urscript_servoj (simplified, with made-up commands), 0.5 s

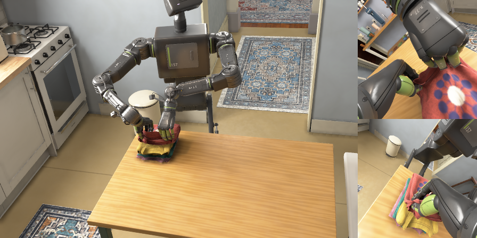R joints 77 37 -84 75 111 -105 -120, 440 -214 112, 0 -1 -100, -95 33 0, 2, tips 15 34 124, 23 49 125, 6 52 127, -13 49 122, -28 49 110. L joints 85 7 -101 97 48 -70 83, 465 -100 112, -2 0 -100, -95 32 2, 2, tips 12 -34 125, 21 -49 125, 3 -52 128, -13 -48 122, -27 -49 110. Torso joints 441. Base. Camera 2119 123 1352, -82 -7 -56, -3 100 -9
right: servoj([1.3353, 0.6472, -1.4723, 1.3100, 1.9434, -1.8302, -2.0990])
right: rq_move(250)
right: set_thumb([0.015, 0.034, 0.124])
right: set_index([0.023, 0.049, 0.125])
right: set_middle([0.006, 0.052, 0.127])
right: set_ring([-0.013, 0.049, 0.122])
right: set_little([-0.028, 0.049, 0.110])
left: servoj([1.4890, 0.1176, -1.7690, 1.6851, 0.8292, -1.2224, 1.4424])
left: rq_move(250)
left: set_thumb([0.012, -0.034, 0.125])
left: set_index([0.021, -0.049, 0.125])
left: set_middle([0.003, -0.052, 0.128])
left: set_ring([-0.013, -0.048, 0.122])
left: set_little([-0.027, -0.049, 0.110])
set_torso([0.441])
set_base([0.000, 0.000, 0.0000])

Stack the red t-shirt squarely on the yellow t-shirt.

right: servoj([1.3217, 0.6240, -1.4805, 1.2604, 1.9253, -1.8265, -2.1410])
right: rq_move(255)
right: set_thumb([0.018, 0.064, 0.111])
right: set_index([0.019, 0.032, 0.117])
right: set_middle([0.005, 0.041, 0.121])
right: set_ring([-0.013, 0.048, 0.121])
right: set_little([-0.027, 0.049, 0.110])
left: servoj([1.4774, 0.1056, -1.7950, 1.6520, 0.8161, -1.1960, 1.4536])
left: rq_move(255)
left: set_thumb([0.019, -0.067, 0.111])
left: set_index([0.019, -0.033, 0.117])
left: set_middle([0.005, -0.039, 0.121])
left: set_ring([-0.013, -0.047, 0.121])
set_base([0.000, 0.000, -0.0001])
